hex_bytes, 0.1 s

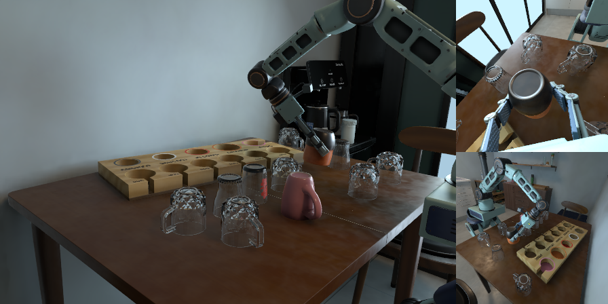R 285 280 1146, 66 75 -1, -2 0 -100, 86. Camera 373, 1 26 97, 100 -2 0

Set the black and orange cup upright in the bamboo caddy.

81A8037D28026AD7FD72A
